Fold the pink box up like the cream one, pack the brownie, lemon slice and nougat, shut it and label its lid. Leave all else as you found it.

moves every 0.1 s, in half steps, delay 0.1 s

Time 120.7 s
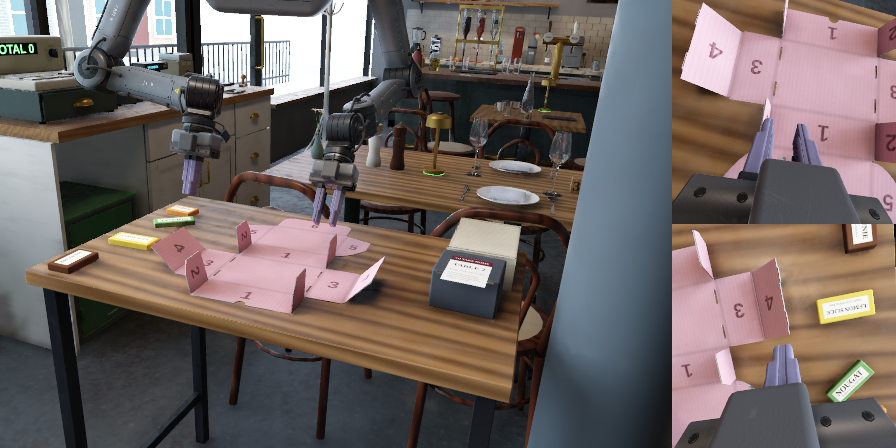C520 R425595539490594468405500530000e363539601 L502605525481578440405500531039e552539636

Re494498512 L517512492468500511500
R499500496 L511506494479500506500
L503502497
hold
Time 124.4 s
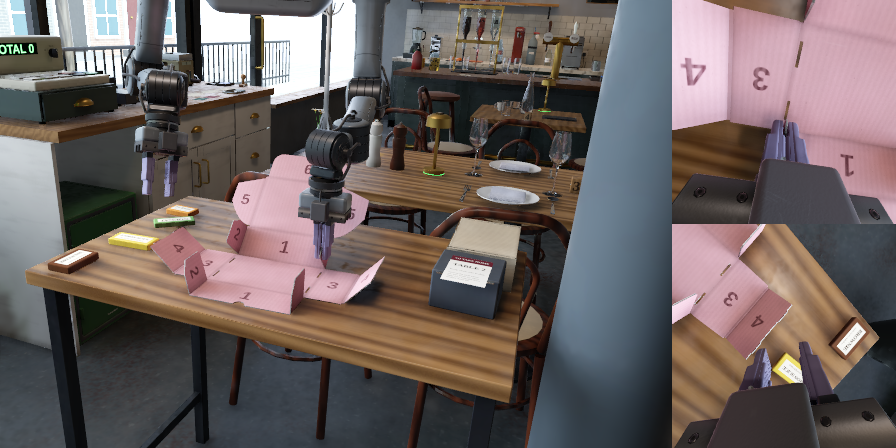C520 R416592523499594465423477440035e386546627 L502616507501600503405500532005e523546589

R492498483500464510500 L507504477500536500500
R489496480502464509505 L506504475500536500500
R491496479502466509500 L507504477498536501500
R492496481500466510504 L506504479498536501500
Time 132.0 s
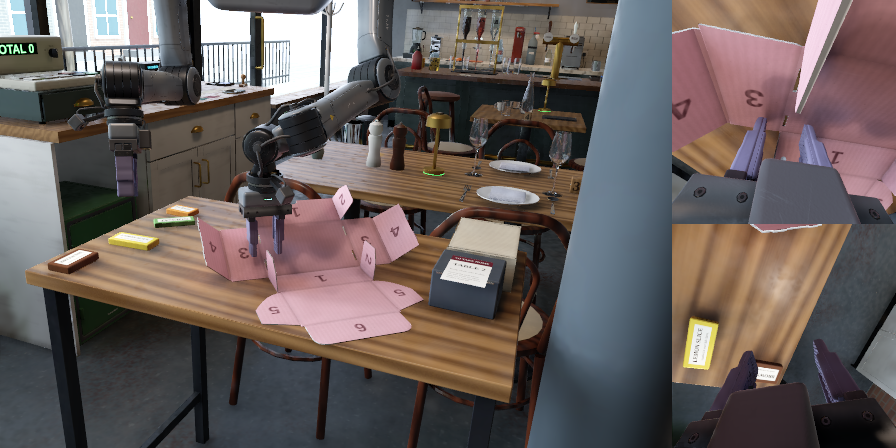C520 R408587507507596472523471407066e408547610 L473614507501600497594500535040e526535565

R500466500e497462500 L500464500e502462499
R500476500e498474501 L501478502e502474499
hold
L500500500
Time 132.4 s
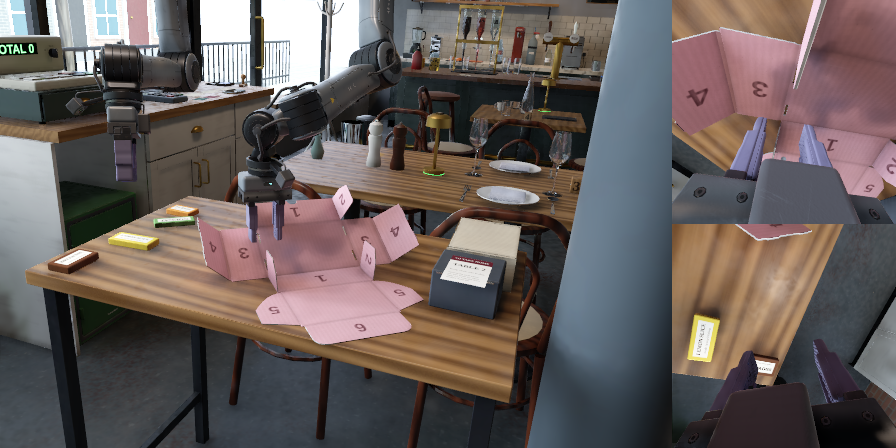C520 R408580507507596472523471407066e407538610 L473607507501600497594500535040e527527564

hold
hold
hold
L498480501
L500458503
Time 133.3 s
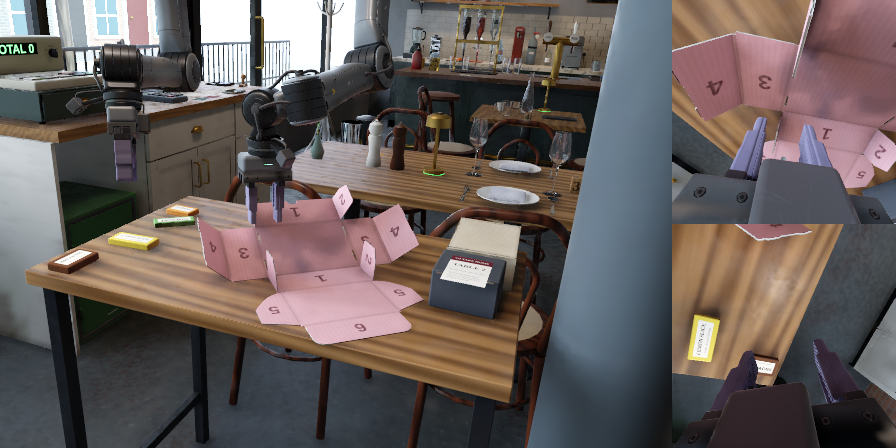C520 R407580506507596472523471407066e408539610 L472595507498600496592503539040e522531572

L525492503482426532500
L522490505478426536500
L518490513475428538500
L520490522475430543500
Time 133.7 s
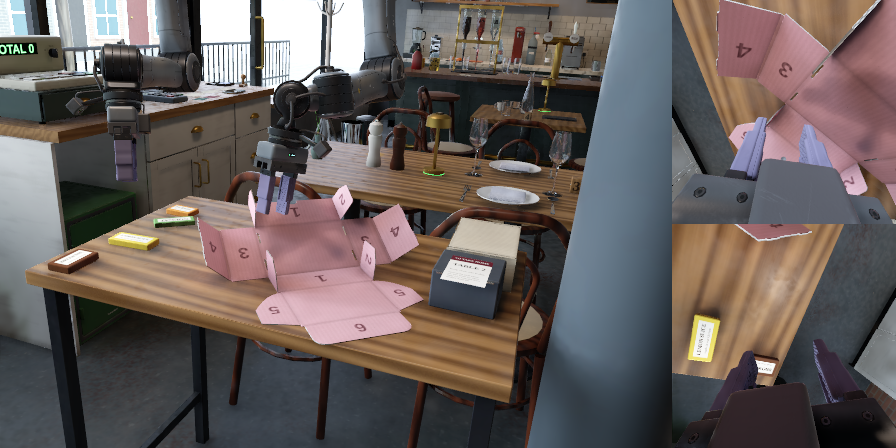C520 R408580507507596472523471407066e408539610 L477593508481595476555530578040e541536591

L525490531478430546500e591488609
L529490536483432549500
L531494545487432551500
L535494549489432553500
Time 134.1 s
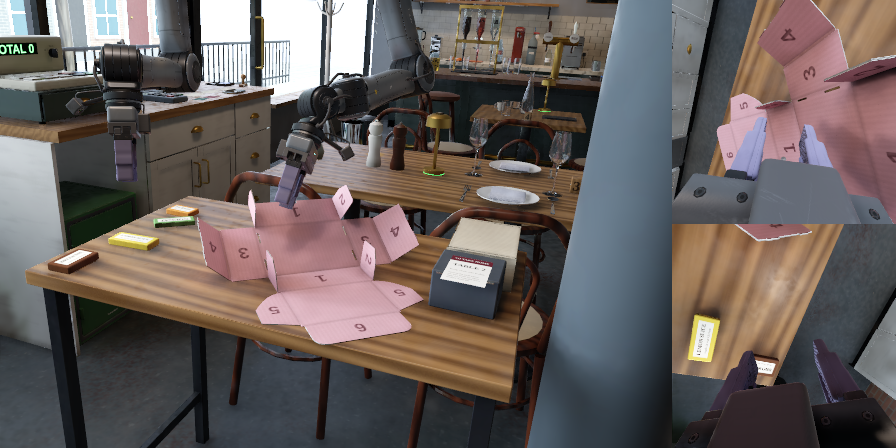C520 R408580507507596472523471407066e408539610 L482591514471583453504550587040e554534609

L532496556493434555500
L532498562497436554500
L530498563500436554500
L530500566501436556500
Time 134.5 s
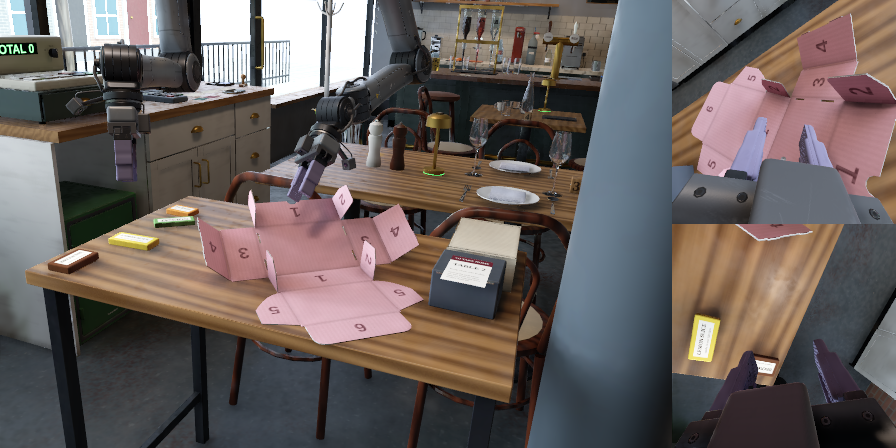C520 R408580507507596472523471407066e408539610 L490590528469566432436539567040e553527641

L526502567503434554500
L520504566504434553500
L513508561503434552500
L510512557500434544500
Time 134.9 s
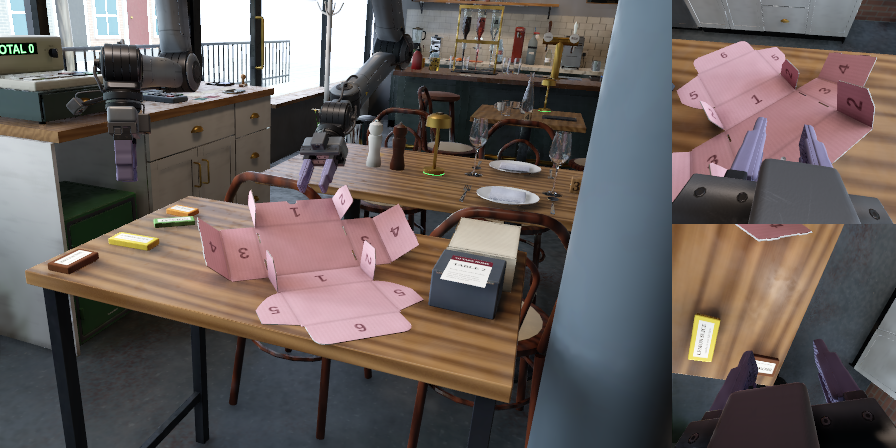C520 R408580507507596472523471407066e408539610 L495590541479558421405508531040e544521657

L500516548493440513500
L490520542488450482500
L486512524491472479500
L493502508
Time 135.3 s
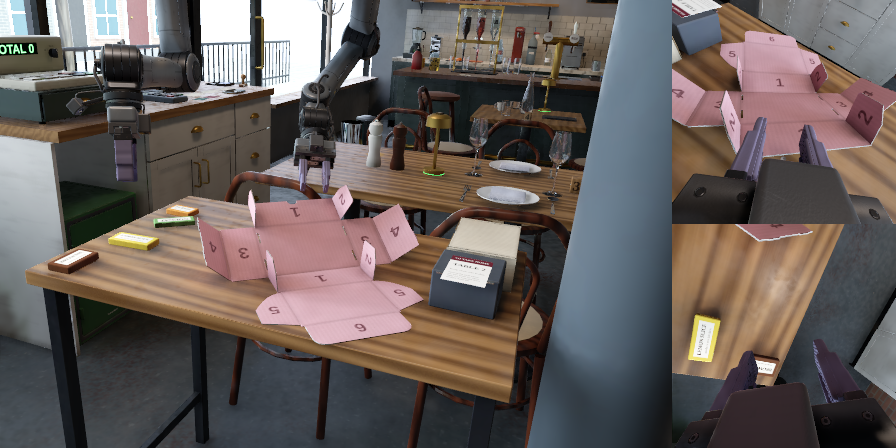C520 R407580507507596472523471407066e408539610 L495594553512551415401498485040e516515666

hold
hold
hold
hold
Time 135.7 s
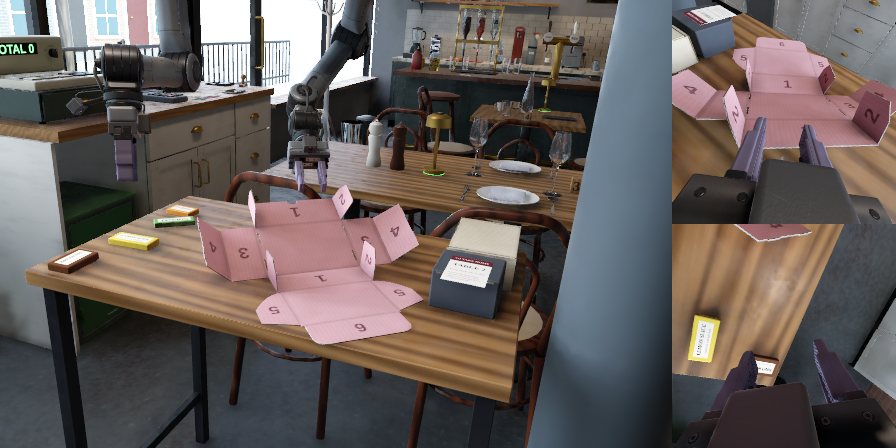C520 R408580507507596472523471407066e408539610 L495594553514550415401500483040e516515666

B500500505
B500500519
B500500537
L500500500 B500500549
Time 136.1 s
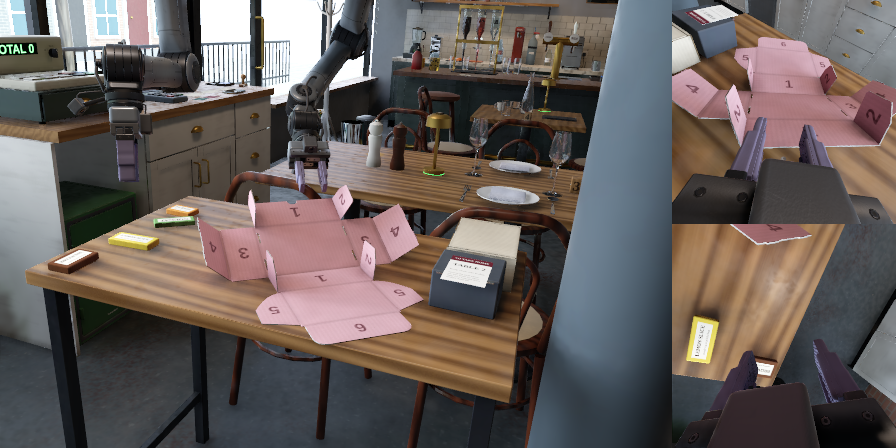C520 R410580505508596472525471408066e408539609 L496594554516550415402500481040e515515668

B500500551
B500500543
B500500527
hold
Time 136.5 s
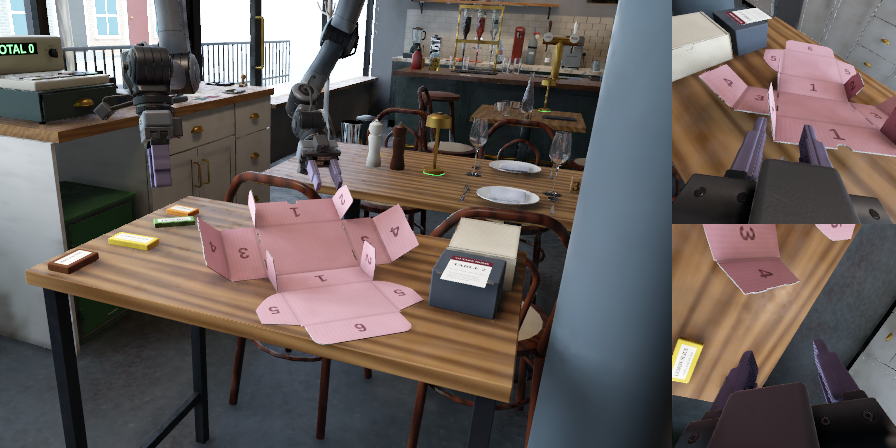C520 R427580499512596473538471412066e410539601 L505594559528550418405500468040e507515675

hold
hold
hold
hold
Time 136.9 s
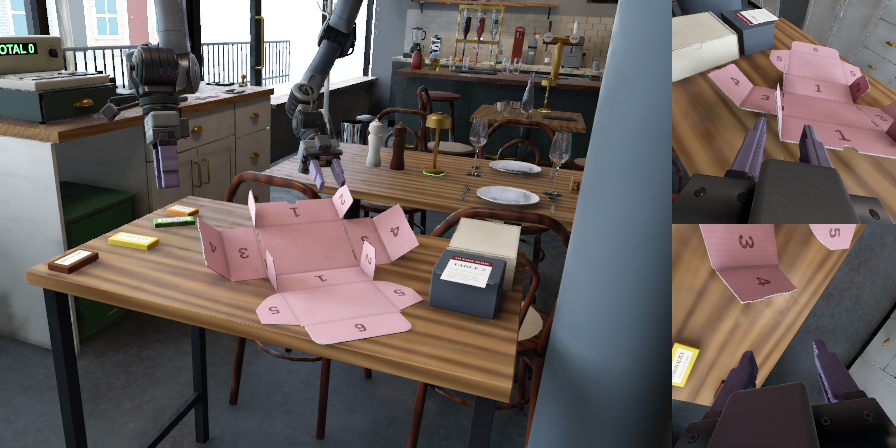C520 R429580498512596473539471413066e410539600 L506594560529550419406500466040e506515675

L507496487514500504503
L513494472529500510507
L515490465533500512500
L515490467534500511506
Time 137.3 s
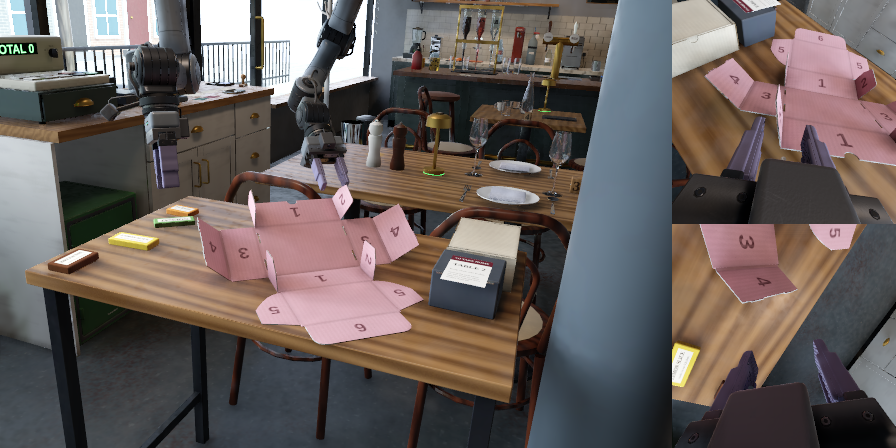C520 R429580498512596473539471413066e410539601 L508592555526564428406500466047e505517673

L513492469536500512500e489530458
L512494467533500512500e503540446
L512506464529500510500e504542438
L512522464522500508500e513540436
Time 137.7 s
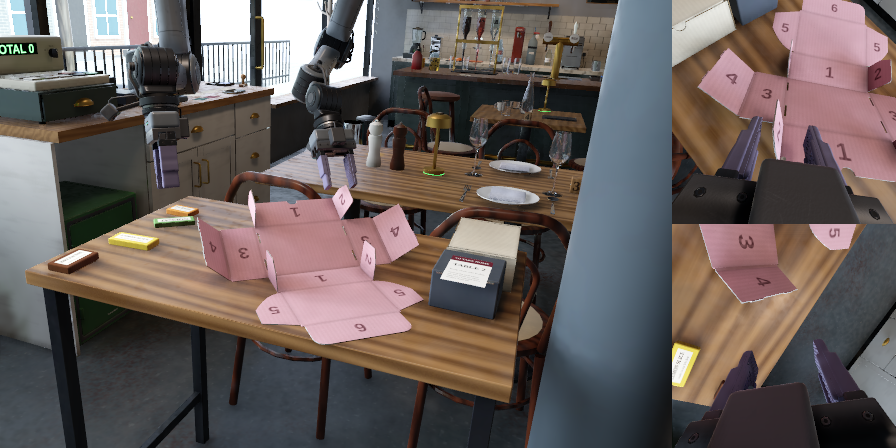C520 R429580498512596473539471413066e410539601 L511591549520580444406500466050e504522665

L509534467512500506500e527536447
L507538474504500502503e525524464
L504526486
L500508497500500500500
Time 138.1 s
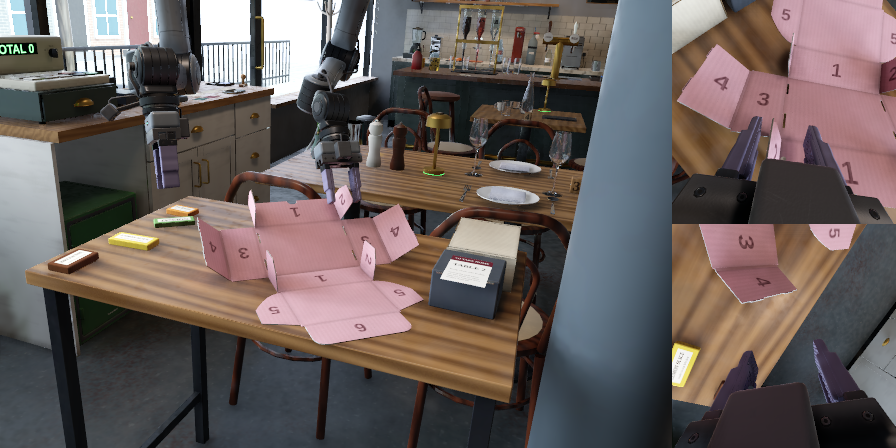C520 R429580498512596473539471413066e410539601 L513599542518585450406500466050e508530654

hold
L500500500500500500460
L500500500500500500460
L500500500500500500460
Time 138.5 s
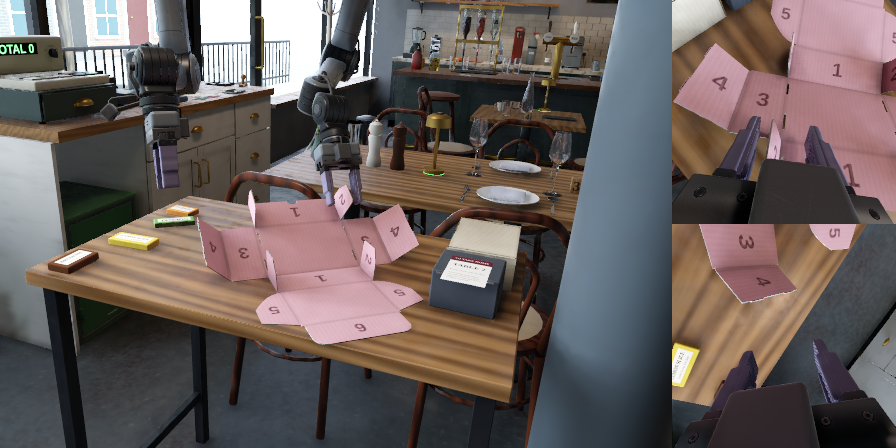C520 R429580498512596473539471413066e410539600 L513599542518585451406500466053e508530654

L500500500500500500460
L500500500500500500460
hold
hold
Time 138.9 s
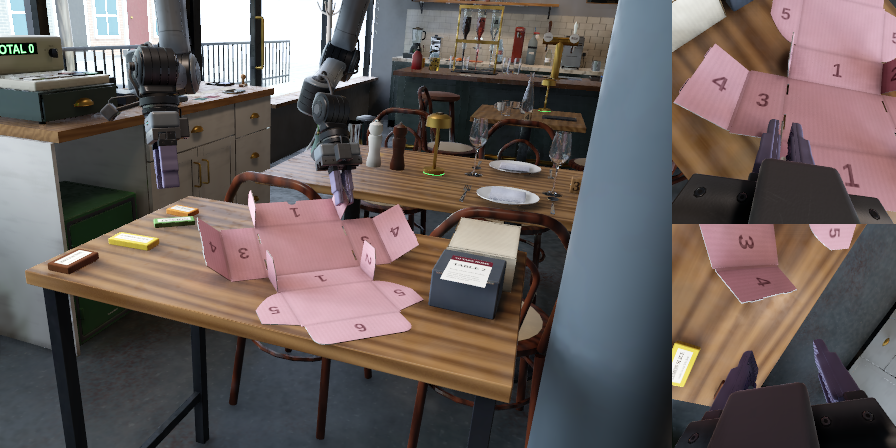C520 R429580498512596473539471413066e410539600 L513599542518585451406500466013e508530654

hold
hold
hold
R503500500 L500504500503500500500
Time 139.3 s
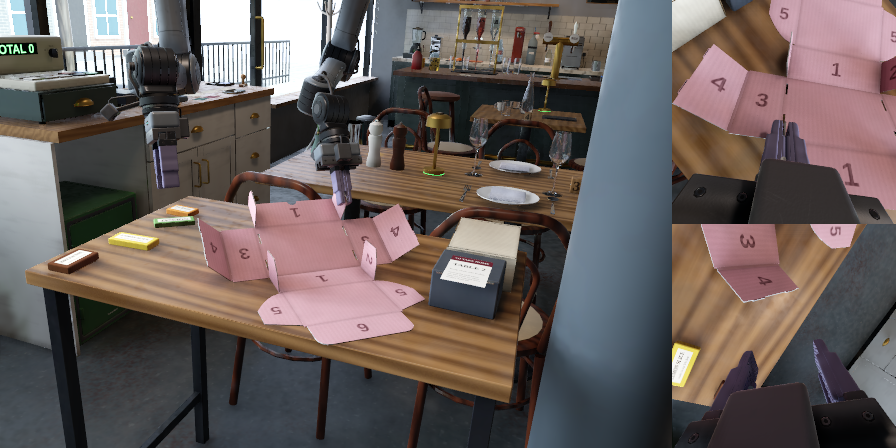C520 R429580498512596473539471413066e410539600 L513599542518585451406500466005e508530654

R516506507500502500500 L500524503515500506500
R533512515 L498546504529500510500
R545514520500502500500 L500554503534500511500
R549516522500504500500 L500556500536500512500
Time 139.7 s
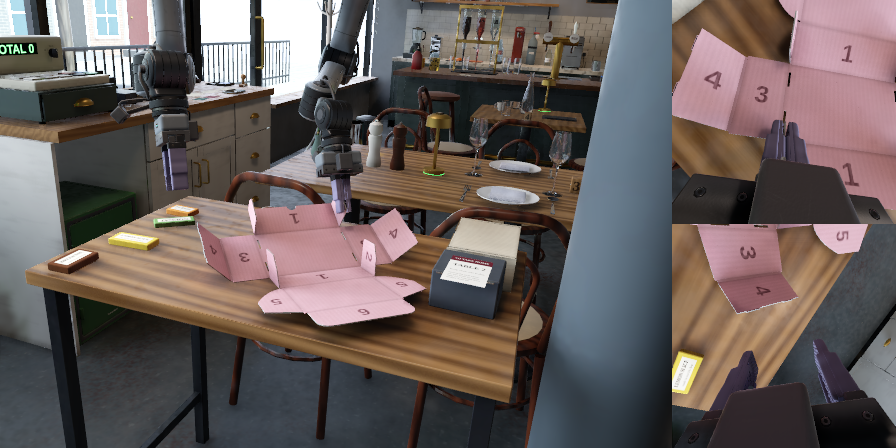C520 R434582501512596473538471412066e407539601 L513605543513592463406500466005e507532649

R553520524 L500556497536500512500
R556522525500502500500 L502554496536498512500
R558522525 L502538493536498512500
R558522528500504500500 L502520490537500514500
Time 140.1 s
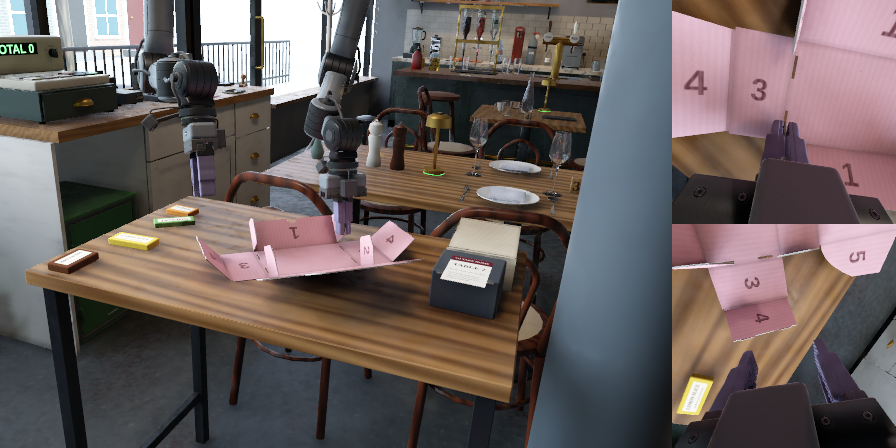C520 R446586506511596473536471411066e398539601 L513617542504599489406500465005e508536633

R558526528 L504520492533502512500
R555528527500502500500 L505518493532500511500
R553528524499502498500 L505520493532500511500
R548532525500504497500 L505520493530500512500
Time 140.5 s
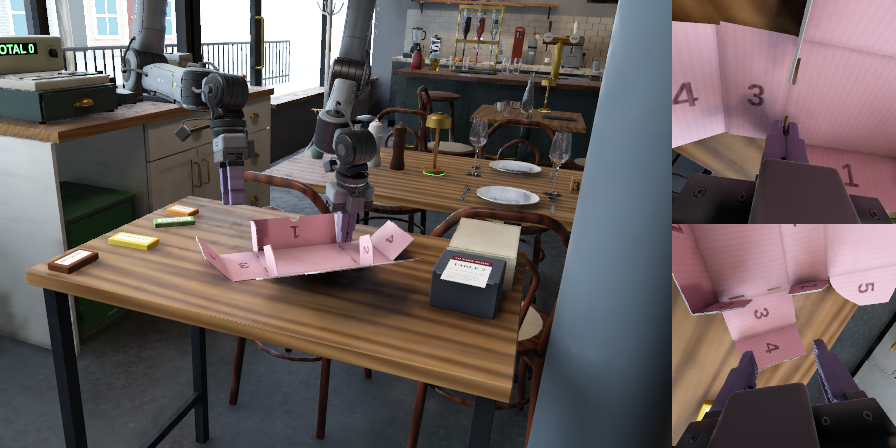C520 R458592512510596472534471411066e393538595 L514619540493598518406500465005e514538615

R546544522502502499500 L505524493525500508500
R541552519 L504528492517500505500
R523544510 L502522496507500502500
R508532507 L501514502
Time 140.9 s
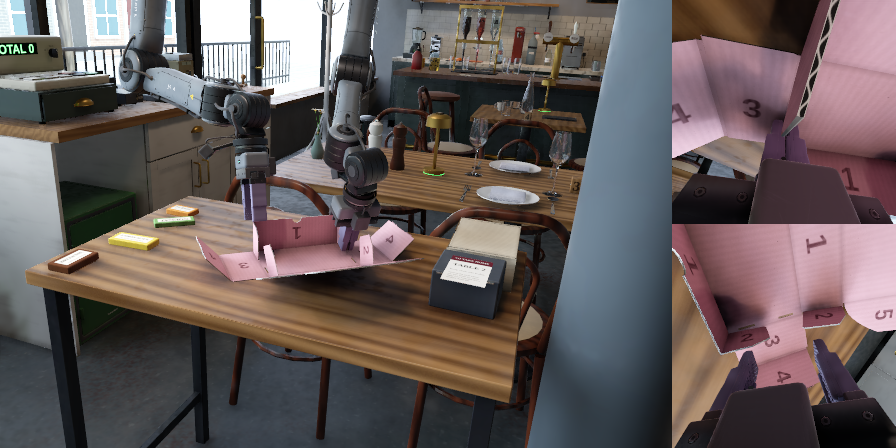C520 R468602516510596473533471410066e393538589 L514623538486592536406500465005e515536598

R502522506 L500510503496502498500
R507514505
hold
hold
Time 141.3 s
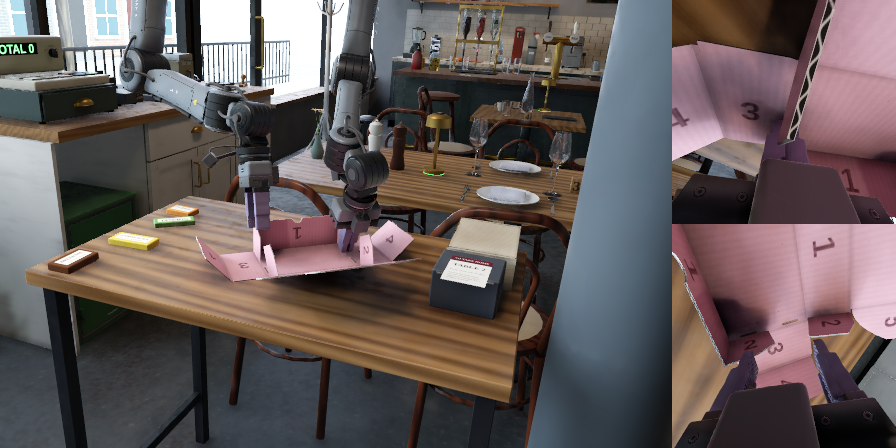C520 R469605516510596473533471410066e394538588 L514623538486592537406500466005e515535596

hold
hold
L501508504496500498527
hold
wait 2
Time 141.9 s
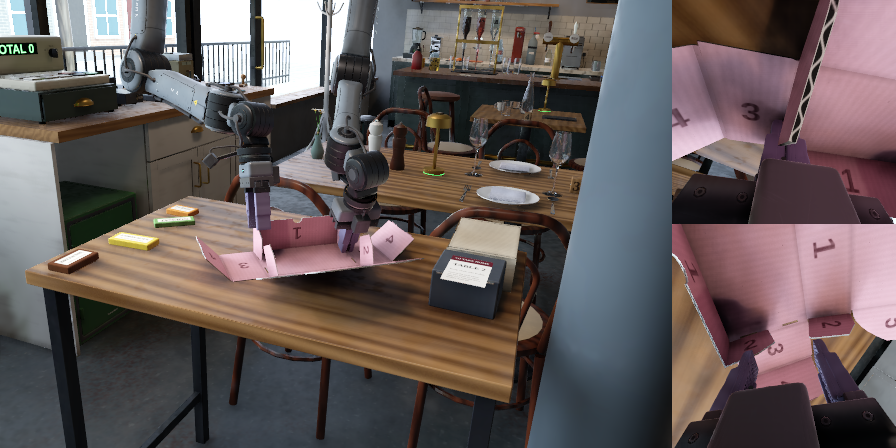C520 R469605516510596473533471410066e394538588 L514623538486592537406500466012e515535596

L501506504496500498500
hold
L504502505
L495488497
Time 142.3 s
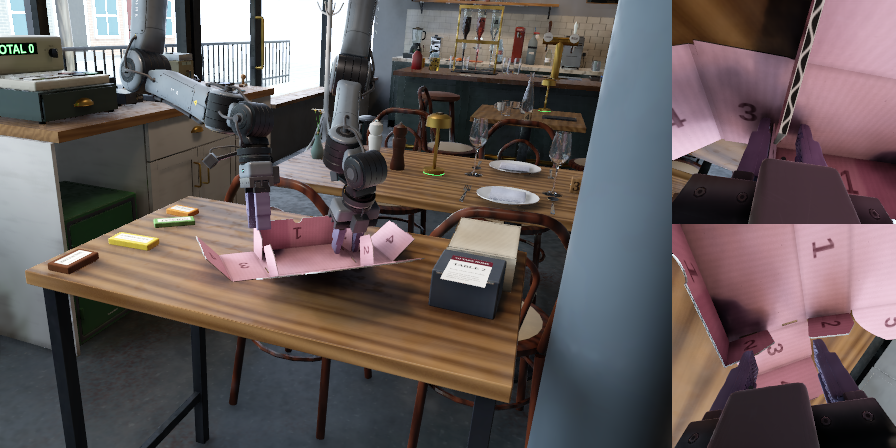C520 R469605516510596473533471410066e395538588 L514623538487593535406500466032e515536597

L481474489500498500500
R498508504 L466474484
L458484490
L454494504
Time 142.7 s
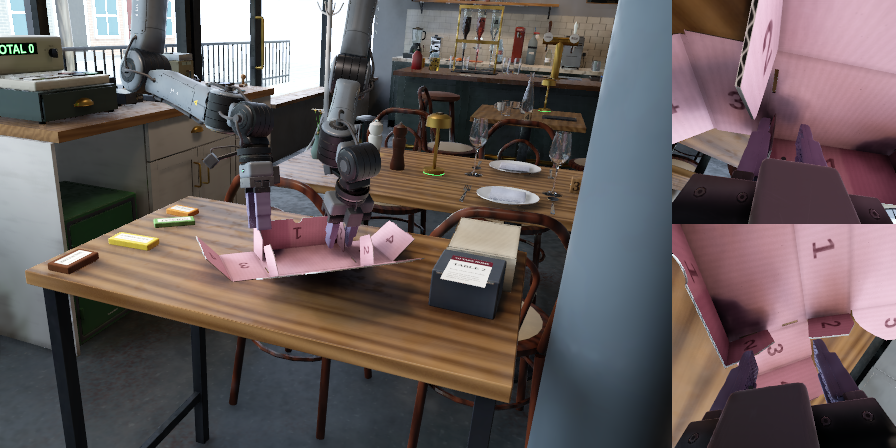C520 R469605516510596473533471410066e394538588 L508619535486593535406500465032e513535596

L454500516
L462502526
L473500527
L485500520
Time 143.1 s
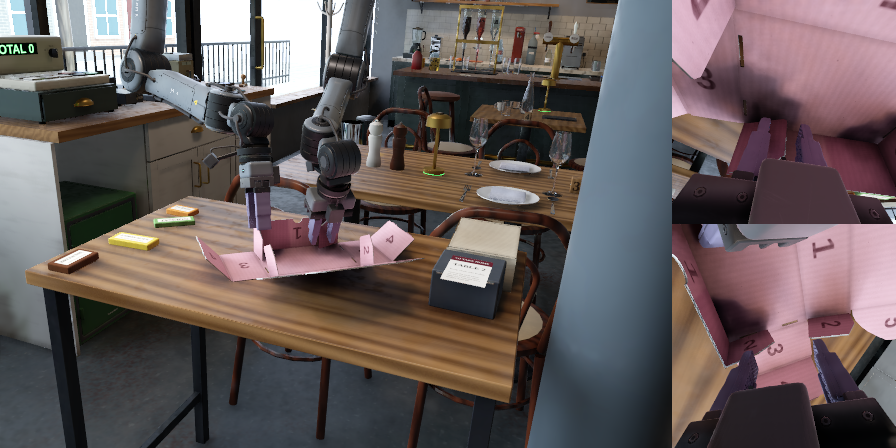C520 R469605516510596473533471410066e395538588 L499618539487593535406500465032e510536600

L499500506
L522502482
L543500468
L560498467
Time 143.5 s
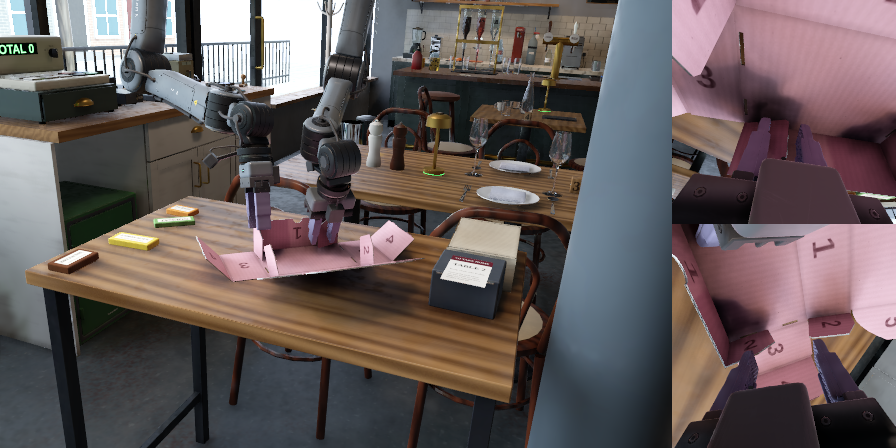C520 R469605517510596473533471410066e395538588 L504618536486593535406500465032e512535597

L570498475
L566496473
L551492467
L526494479
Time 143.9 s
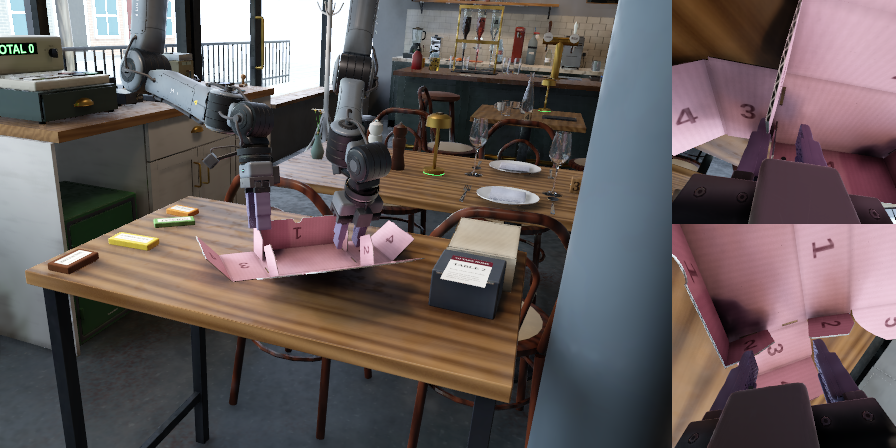C520 R469605516510596473533471410066e394538588 L517617530486593535406499465032e517534591

L509498495
hold
hold
hold
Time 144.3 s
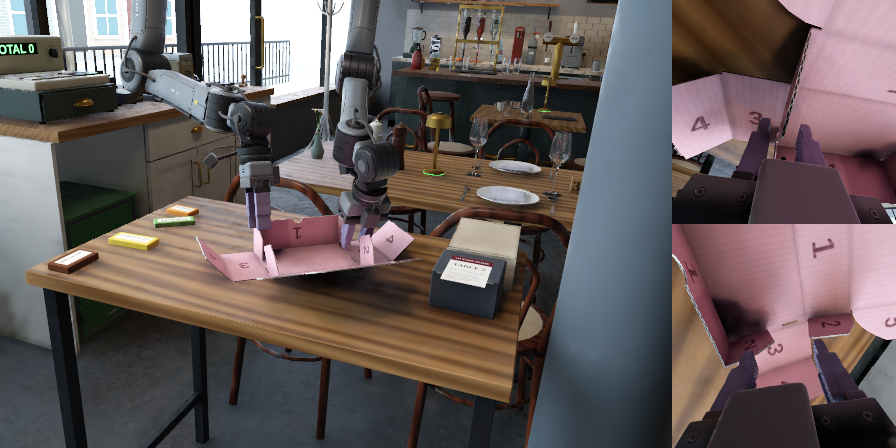C520 R469605517510596473533471410066e394538588 L518617529486593535406500465032e518534590

hold
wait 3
L506498485
L512496467503500500500
L518494452506500501500
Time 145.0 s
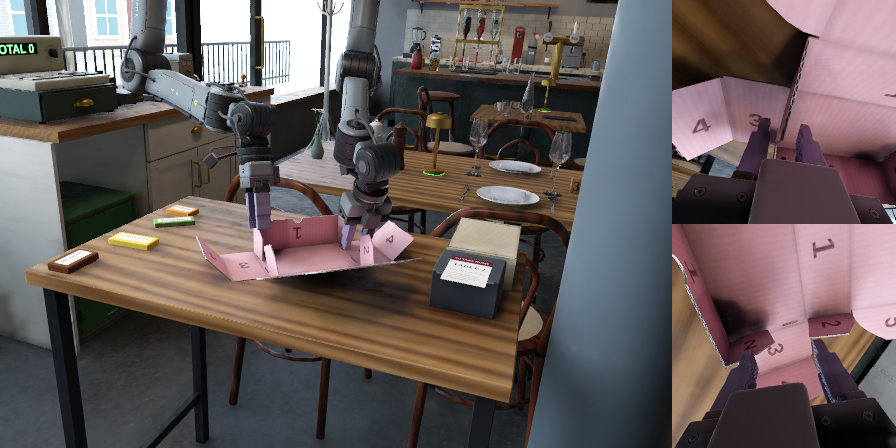C520 R469605517510596473533471410066e394538588 L519617525486592536406500465032e518532586

L521496452507498502500
L519496459
L512496470501500502500
L506498485
